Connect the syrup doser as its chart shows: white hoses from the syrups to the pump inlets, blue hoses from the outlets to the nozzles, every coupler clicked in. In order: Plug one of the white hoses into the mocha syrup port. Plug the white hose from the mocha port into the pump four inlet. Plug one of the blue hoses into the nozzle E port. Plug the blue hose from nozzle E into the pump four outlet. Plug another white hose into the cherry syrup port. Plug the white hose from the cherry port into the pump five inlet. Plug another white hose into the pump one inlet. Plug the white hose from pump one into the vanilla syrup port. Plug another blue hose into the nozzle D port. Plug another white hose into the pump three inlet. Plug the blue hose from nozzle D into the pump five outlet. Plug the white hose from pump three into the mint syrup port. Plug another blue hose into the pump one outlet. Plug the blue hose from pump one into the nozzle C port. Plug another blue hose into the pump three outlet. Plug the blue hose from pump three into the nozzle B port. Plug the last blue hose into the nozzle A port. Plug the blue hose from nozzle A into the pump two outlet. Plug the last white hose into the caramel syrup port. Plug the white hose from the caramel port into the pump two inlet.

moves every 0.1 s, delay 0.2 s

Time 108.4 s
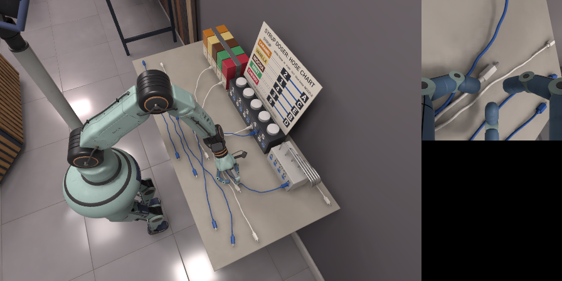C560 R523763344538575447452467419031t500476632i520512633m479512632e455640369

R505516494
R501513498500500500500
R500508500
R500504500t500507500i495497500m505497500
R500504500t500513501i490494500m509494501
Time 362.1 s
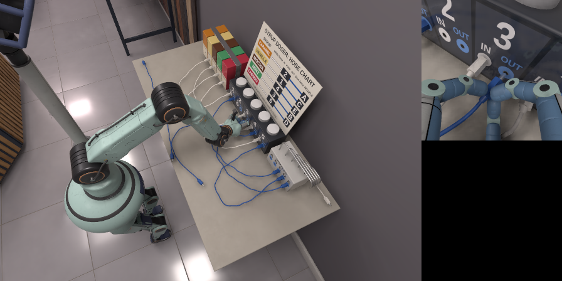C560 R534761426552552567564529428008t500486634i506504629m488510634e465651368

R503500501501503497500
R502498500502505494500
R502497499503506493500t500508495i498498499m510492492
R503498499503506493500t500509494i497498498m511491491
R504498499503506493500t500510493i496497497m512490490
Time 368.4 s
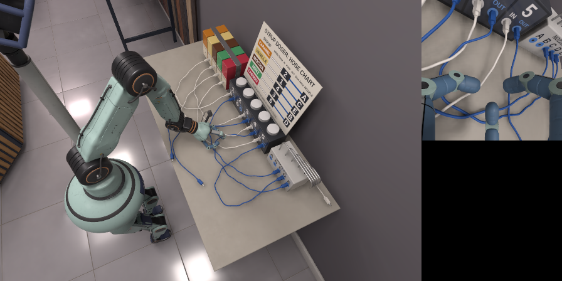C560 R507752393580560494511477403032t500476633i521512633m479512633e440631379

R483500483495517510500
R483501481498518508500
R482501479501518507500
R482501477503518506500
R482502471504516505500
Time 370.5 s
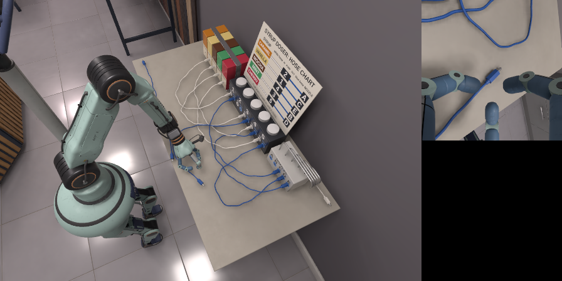C560 R477754357547576454467467412032t500476633i521512633m479512633e426625367

hold
hold
hold
hold
hold
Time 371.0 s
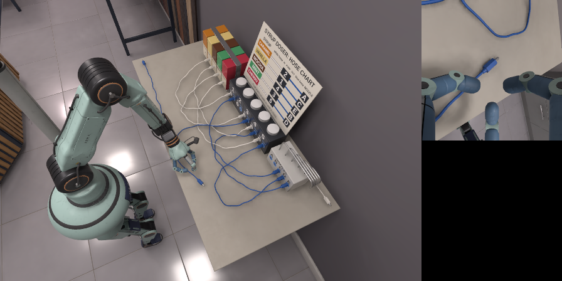C560 R474755356547576454467467412032t500476633i521512633m479512633e422625365

hold
R504505496
R508510492
R512513488
R515515486
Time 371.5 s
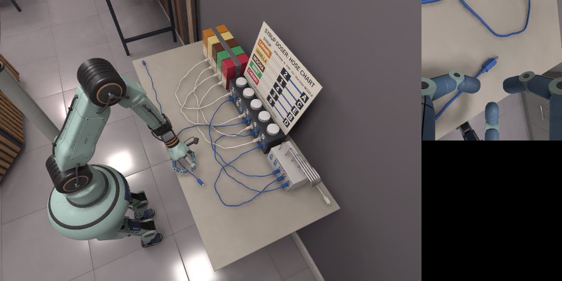C560 R474755355547576454467467412032t500476633i521512633m479512633e423626365

R516517486
R515519487499500499500
R511519490
R506518494
R502515497
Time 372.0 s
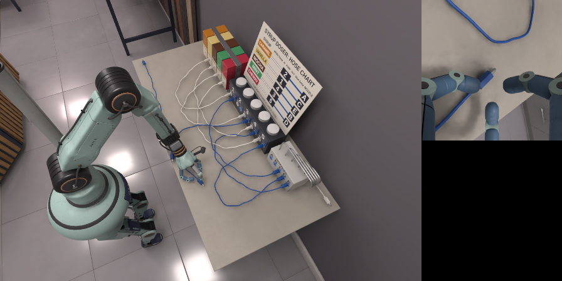C560 R482764348547575453466467412032t500476633i521512633m479512633e433633364

R501511499
R500507500
R500504500t500505500i495497500m505497500
R500505499t500511501i490494500m510493500
R500505499i490494500m510493500
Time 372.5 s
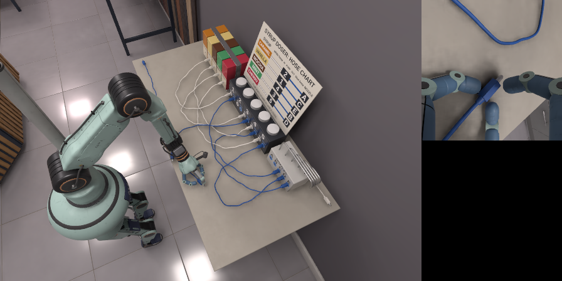C560 R484770347548575454466467412031t500477632i521512633m480513633e437639365

Rt500499500i499499499m500498499
R500504499t500499498i498499497m501497497
Rt500500497i497499496m503496495
Rm503496497
R500502500t500502500i497498499m503495499
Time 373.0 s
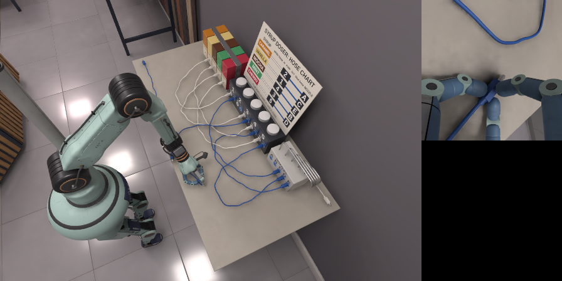C560 R484771347547575454466468412015t500484631i513507632m487510632e438639365

R500500500
R500495500
R500489500t500503499i498499500m504495498
R500483500m503496498
R499480500t500503499i501501501m501497499
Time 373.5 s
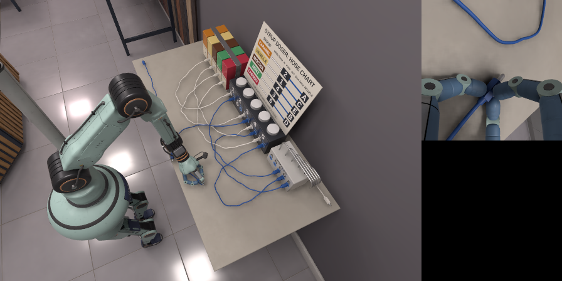C560 R484771347547575454466467412012t500484632i509505630m488509632e437639365

R500479500t500502499
R500481500t500503499i502500501m501496498
R500488500t500502499i501500501
hold
hold
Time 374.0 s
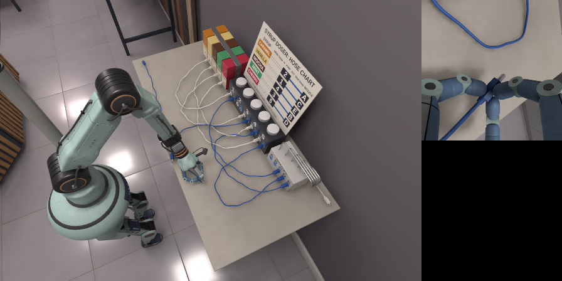C560 R484760347547575454466467412012t500484632i510506630m488509633e431631362

hold
hold
R512499502500498500500
R524498504500496500500t500503498i499500499
R532498505500491499500
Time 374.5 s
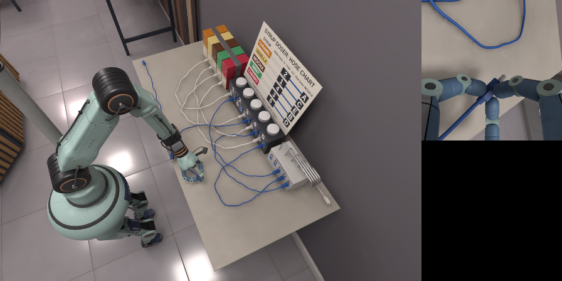C560 R484759347547575454467466412012t500484633i510505631m487508633e431630361

R534498504499486499500m503497498
R533498504498482499500m503496498
R530498504497481499500t500504497i498499499m504496497
R528499504496482500500m504495497
R527498504494483501500t500505497i497498498m505495496
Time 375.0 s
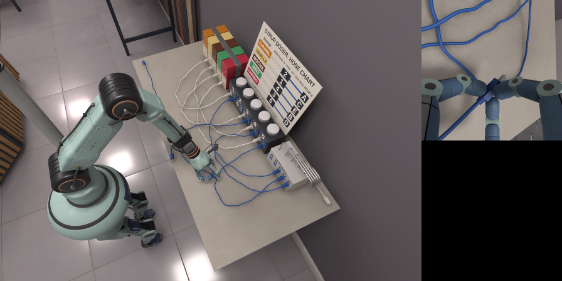C560 R501758350557574464487465407012t500484632i509505630m487508633e434632358

R526498504492483502500m506494495
R525499504490483501500i499499499m505494496
R524499504490484501500i501500501m504495496
R524498504490484501500
R524498504490484500500
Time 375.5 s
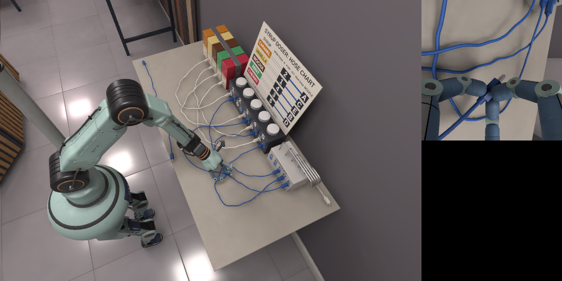C560 R516758353566571473517452414010t500484632i507504629m487508633e439635356

R524499503490485499500i500500501m505494496
R524499503489485498500
R524499503490484498500
R524498504490484498500
R523499504490485497500
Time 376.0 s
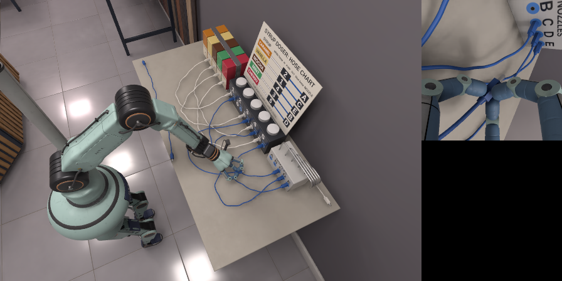C560 R529757355573565480538436433011t500484632i508504630m487508633e443640354

R524499504490485496500i501500500m504494496
R525499503490485496500i500499500m505494496
R531499504489486496500
R536501506489489495500m506493495
R538505508492494496500t500506496i498499499
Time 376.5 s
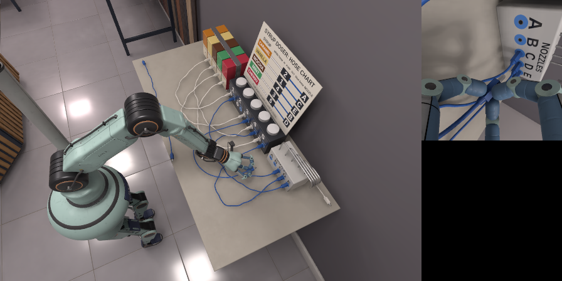C560 R543756358581558490550423459011t500484632i508504629m487508633e448645352

R537509509496498498500m507493494
R528512508
R517513506
R508508504m507492494
Ri501500501m506493495
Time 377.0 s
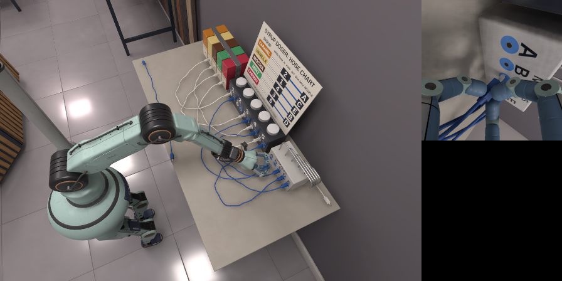C560 R561761362584553490549418471010t500484632i507504629m487508633e455658353

R500500500t500505497i502501502m504493496
hold
R500500500500499500500i501500501m505493495
R502500502501499498500i499499500
R505500504501498497500t500506496i499499499
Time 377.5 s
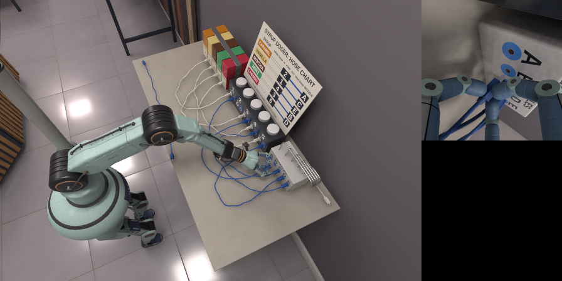C560 R562762363584553491549418471011t500484632i509504630m487508633e457661354

R506501503501499498500
R505500500
R505501499
R505501499500499499500
R502500500501497497500
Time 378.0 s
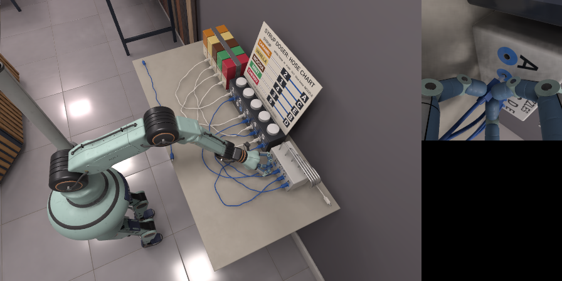C560 R564762364586551493547417471011t500484632i508504630m487508633e457663354

R501498502502495494500i500500501m506493495
R501497503503494493500
R501497503503494493500i498500499
R502497502503495493500t500507496i496499498m507492494
R503498503503495493500t500508495i496498497m508492493
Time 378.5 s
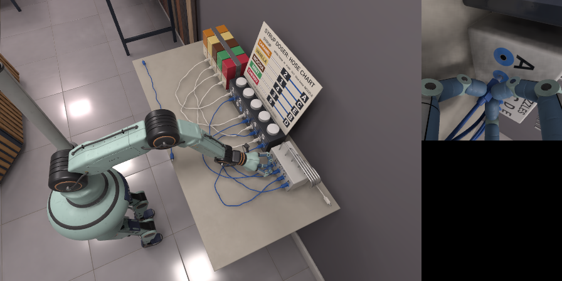C560 R565761365590544501542414471011t500484632i508504630m487508633e458664352

R504499503502496495500m509492493
R505499504501497497500
R505499503
hold
hold
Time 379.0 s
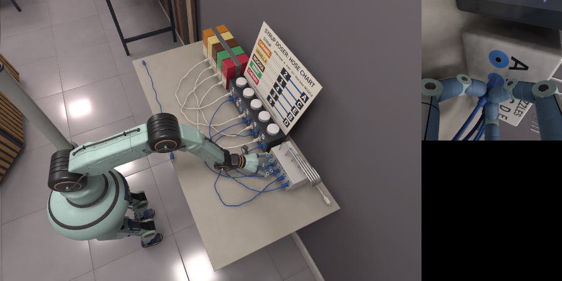C560 R566761366593537508537412470008t500484632i504502627m486508633e460666350

R502499502t500504498m505496497
R501499501t500500501m501500500
Rt500498500i502501500m498501500
Rt500497500
R498502498500498499500m498501500
R493503495500497498500i502501500
R492502494500496498500
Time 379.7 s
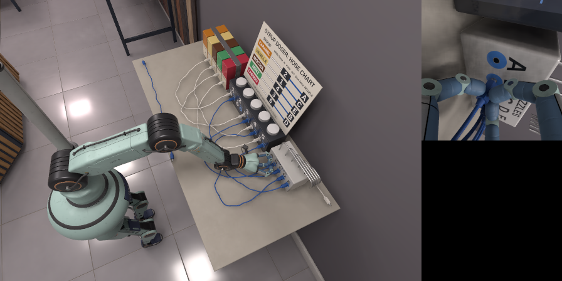C560 R566760366593536509537412470011t500482633i505503627m485509633e460666350

R494501495500497498500t500506500i503502506m504497500
Ri505503506
R500501500t500506500m505497500
R502500501t500503498i498499500m505497497
R503499502t500509493i490494493m512493490
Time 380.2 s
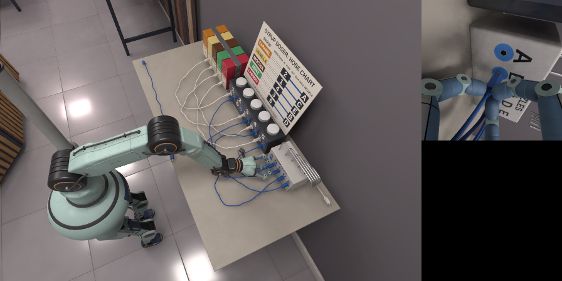C560 R563761364593533513536411472010t500485633i508504630m487508633e460666347

R504498503t500513490i484491487m517490484
R506498504t500512492i487493490m515491487
R508498505t500511493i489494492m513492489
R511498506t500510494i491495495m513493490
R514498507t500509495i492495496m512493491
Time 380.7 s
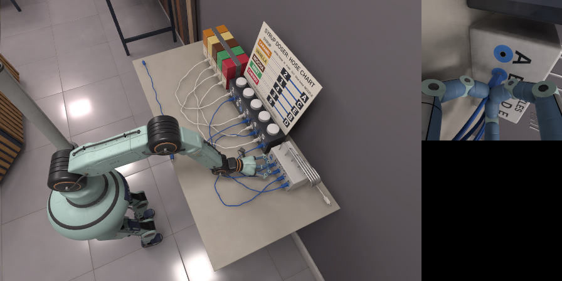C560 R563761364593534513536411472003t500488631i505503628m490506631e460666348

R515498507m511494492
R513498507t500508496i493496497
R514498508500499499500
R514499507t500509495i493495496
R514501505t500510495i492495496m514493491
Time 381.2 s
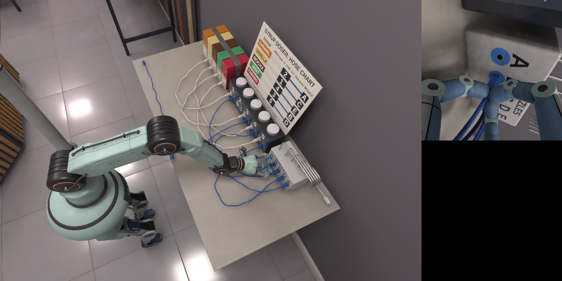C560 R565761365593534513537411472003t500487631i504503627m489505631e460667348

R514502504t500512494i491494494m515492489
R513502504t500513494i490494494m517492489
R508501502t500513493i489493493m517491488
R502500501
R499500500
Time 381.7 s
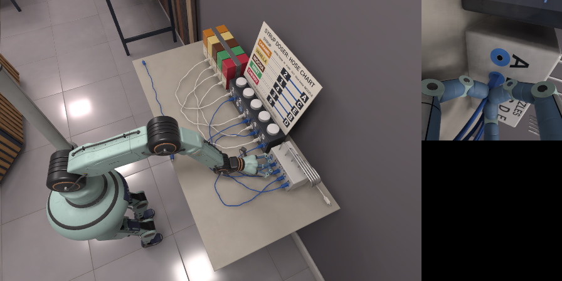C560 R565761365593534513537411472004t500487630i503503626m489506630e461667348

R497500498t500511493i491494493m515492488
Rt500509494i493495495m513493490
R498500499t500508495i494496497m511494492
Rt500506496i496498499m508495494
Rt500505497i498498500m507496496
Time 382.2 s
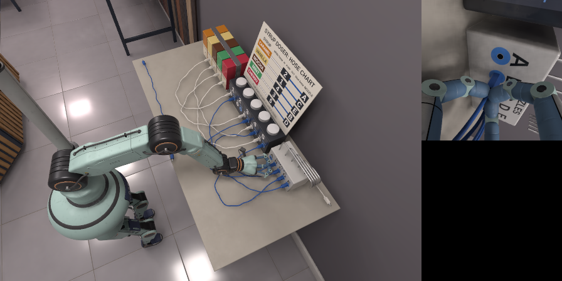C560 R564761365593533514536411472002t500488632i503502628m490506632e460666348

Rt500504497i499499500m506497496
R500500499t500500498i503501501m502499497
R500499500t500493500i511506502m494503499
R496495503t500488500i516509503m489505500
R489490506t500489501i514508502m489506501
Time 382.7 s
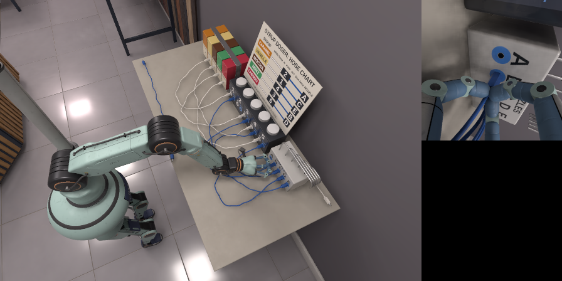C560 R564761365593533514536411472003t500488633i504503630m491506633e460666348

R480485508
R471484509501501500500
R462485510503506502500
R456489510505510503500
R458493508506513504500
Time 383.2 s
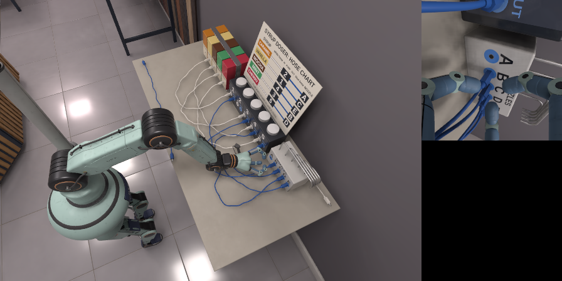C560 R555755367593533513536411472031t500476633i520511632m480512632e456658350

R464496507507516505500
R469497506507518505500
R472498506507518505500
R474499506507517504500
R474500506507517504500
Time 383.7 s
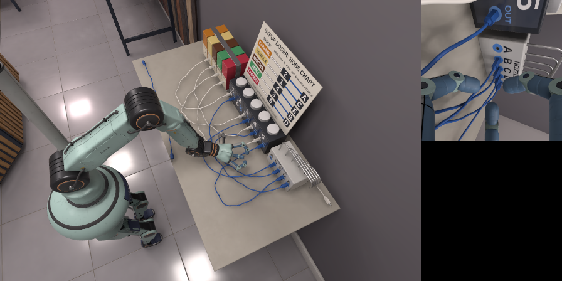C560 R535751370591540495533418454032t500476633i521512632m479512632e446646360

R474500506508518504500
R473500506508518503500
R473500505508517503500
R474500505508517502500
R474500505508517502500
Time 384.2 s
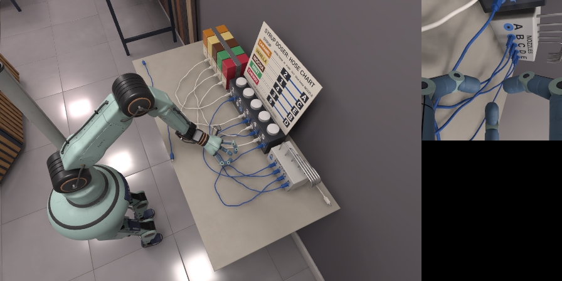C560 R520751372583548473521428434032t500476633i521512632m479512632e438642369

R473501505508517502500
R473501506508518501500
R474501506508518501500
R473500505509517500500
R473500505509517500500
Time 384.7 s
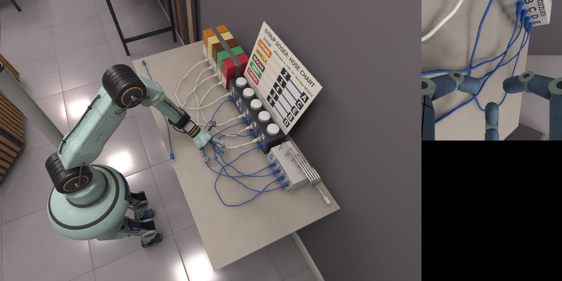C560 R505752374571556457500439421032t500476633i521512632m479512632e431639375

R473500504508517499500
R473500505508517499500
R472500505508517499500
R472500505508517498500
R472501504507518498500
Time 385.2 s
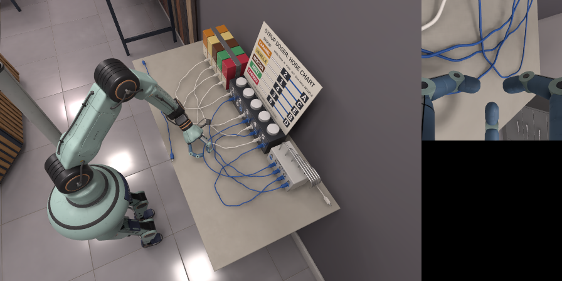C560 R490752376556563446474452416032t500476633i521512632m479512632e426636378

R471501504506518499500
R471501505505518501500
R469500505505519502500
R469500505505519502500
R468501506504518502500
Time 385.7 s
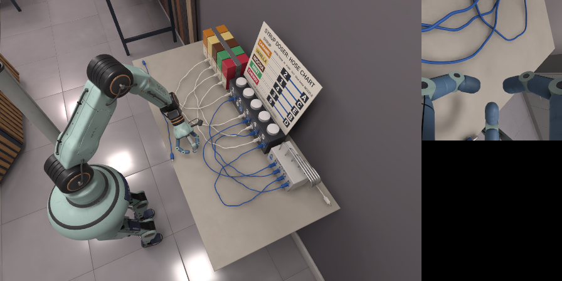C560 R473752377539569439447463424032t500476633i521512632m479512632e421634380

R464504511504518502500
R460508517503517502500
R464512523502512501500
R473514526502506501500
R482513523501503501500
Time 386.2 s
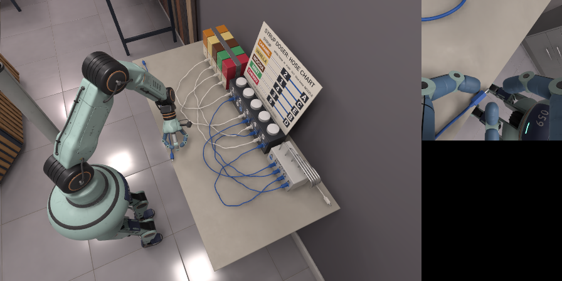C560 R453754382516575435425467443032t500476633i521512632m479512632e417634383

R490511518
R496507510
R499502503
hold
hold
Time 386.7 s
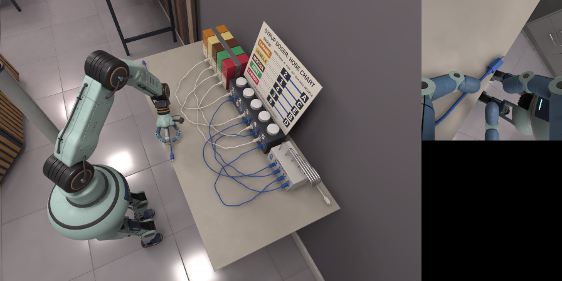C560 R444760392512575435422467447032t500476633i521512632m479512632e415640391

R502503492
R503507484
R504509478499499500500
R505511476
R504515479
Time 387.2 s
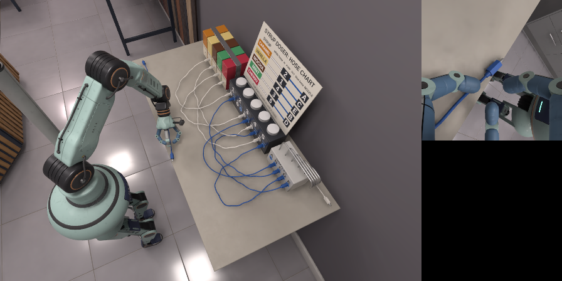C560 R445761389512575435422467447032t500476633i521512632m479512632e416640390

R503517484
R501516492
R501513497
R500508500
R500504500t500508500i495497500m505497500
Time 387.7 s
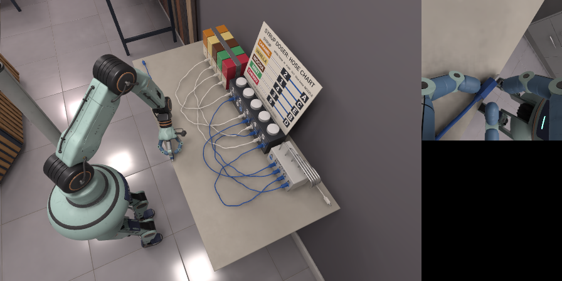C560 R447769379513575435423466446032t500476633i521512632m479512632e420643390

R500504500t500512500i490494500m510494500
R499504500i490494500m510494500
Rt500499500i498499499m502499499
R499503499t500499498i499500497m502497496
Rt500501497i499500497m503496495
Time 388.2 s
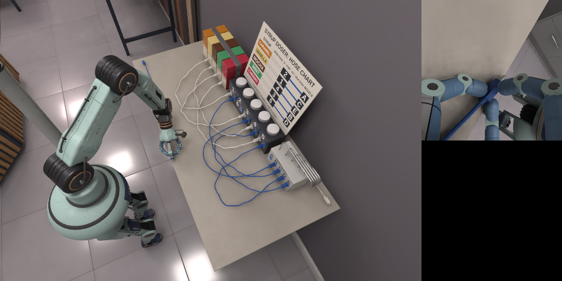C560 R447771380513575435422468446015t500486633i513507633m485510634e421644390

Rt500501499m503496497
Rt500503500i497498499m504496498
R500500500
R500495500
R499489499t500504498m504495498
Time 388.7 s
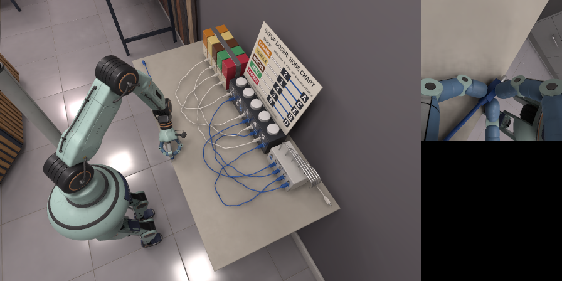C560 R447771379513575435422468446014t500485631i511507630m486509631e421644390

R499482500t500503498i501500501m502496499
R500479500
R500479500t500502499i502501502m500497500
R500481500i501501501
R500489500m501497499
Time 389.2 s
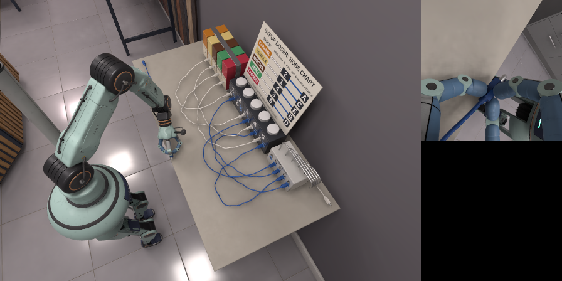C560 R447764379513575435423467446012t500485632i510506630m487509632e419639387

hold
hold
hold
hold
R512498498500499500500
R525495496499497500500t500503498m502497498
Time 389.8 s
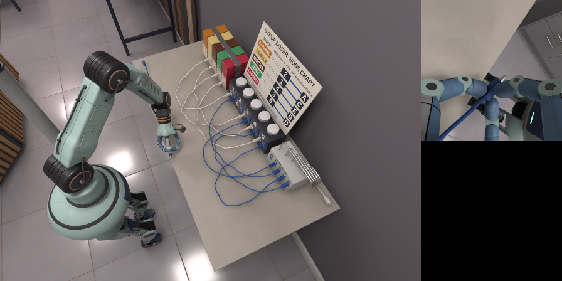C560 R447759379513575435423466446014t500485633i511506631m486509633e417636385

R535494494499491500500
R540494493499486499500m502496498
R537494493499483499500i499499499m503496498
R532494494499481499500t500504497i498499498m504496497
R529495495499480499500t500505497i497498498m505495497
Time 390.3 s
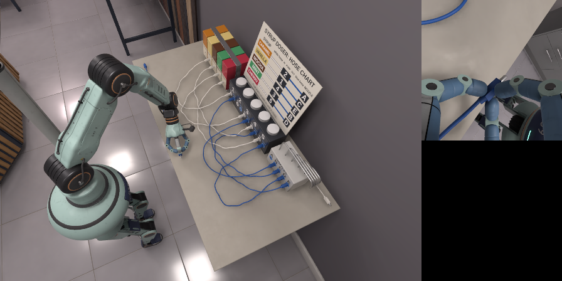C560 R461757377520574436429466438014t500485633i511506631m486508633e421636382

R528495495499480499500m505495496
R528495495499480499500t500506496i497499498m506494496
R528495495500480499500i497499499
R528496495500480499500i498499499
R527497494499480499500
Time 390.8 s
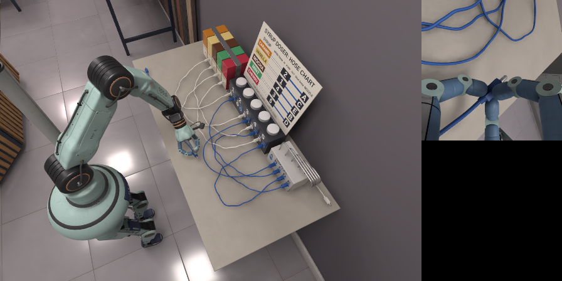C560 R478754375542573446455465418011t500485632i508505629m486508632e423633377

R528497494497480500500i500499500m506493495
R528497495496481501500
R527498496495482501500
R526498496493482502500
R526499497491482502500
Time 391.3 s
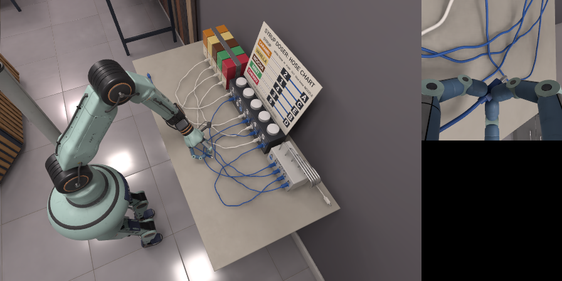C560 R494753373558572462488462409010t500485633i507504628m486508633e426631370

R525499497491483502500
R525500497491483502500i501500501m505493496
R526499496491483501500t500505496i503501502m503494497
R525500497491483500500
R525500497491483499500
